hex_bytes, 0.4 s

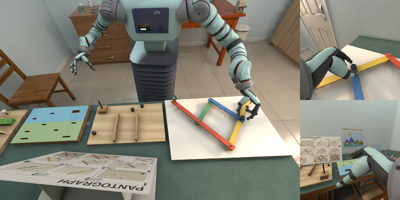R -376 422 596, 45 57 -69, -61 -37 -70, 81, tips 13 -10 103, 18 89 104, 3 90 105. L 371 514 336, -38 77 -51, -81 -1 59, 15, tips 13 -20 104, 13 -59 105, 5 -36 61. Base. Camera 1380, -5 75 66, 100 7 0

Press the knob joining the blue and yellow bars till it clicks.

8008008008008008000008008008008008008008008008008238E27F2800800800D05800800800800800800800800800800800800
